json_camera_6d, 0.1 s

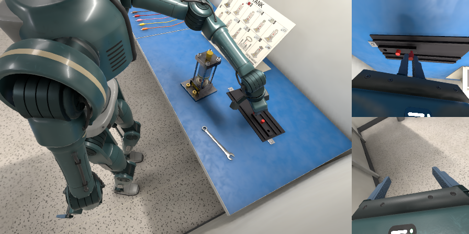R -523 398 878, -86 27 42, 1 -84 55, 110. L 338 -28 783, 40 43 81, -17 -83 53, 12. Base. Camera 1568, 9 -54 -84
{"right": {"position": [-0.523, 0.398, 0.878], "rotation": [-0.502, -0.476, -0.722, 0.006, -0.837, 0.547], "gripper": 0.110}, "left": {"position": [0.338, -0.028, 0.783], "rotation": [-0.900, 0.347, 0.263, -0.165, -0.832, 0.530], "gripper": 0.012}, "base": [0.000, 0.000, 0.000]}

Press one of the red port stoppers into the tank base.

{"right": {"position": [-0.523, 0.398, 0.878], "rotation": [-0.502, -0.476, -0.722, 0.006, -0.837, 0.547], "gripper": 0.110}, "left": {"position": [0.292, -0.026, 0.767], "rotation": [-0.895, 0.381, 0.232, -0.217, -0.826, 0.521], "gripper": 0.007}, "base": [0.000, 0.000, 0.000]}
